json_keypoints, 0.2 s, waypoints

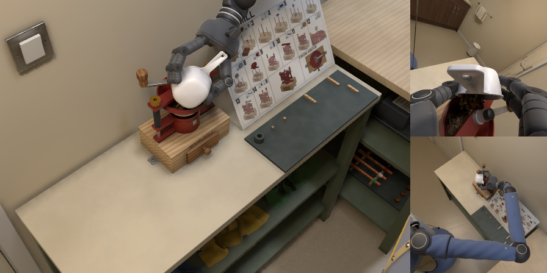R 720 -173 254, -5 90 -44, 75 33 58, 73, tips 0 -45 177, 15 47 179, -15 52 178. Base. Camera 243 515 1095, 34 -53 -78, -84 -55 0
{"arm": {"points": [726.5, -280.4, 306.1, 685.6, -187.7, 226.8, 754.7, -157.5, 280.5], "thumb": [0.0, -45.4, 177.2], "index": [15.2, 47.4, 178.5], "middle": [-15.2, 51.9, 178.4]}, "base": [0.0, 0.0, 0.000]}

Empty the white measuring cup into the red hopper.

{"arm": {"points": [721.4, -285.3, 302.3, 691.2, -184.4, 232.7, 751.9, -165.4, 277.4], "thumb": [0.0, -28.9, 174.3], "index": [15.2, 38.0, 177.9], "middle": [-15.2, 38.4, 177.4]}}
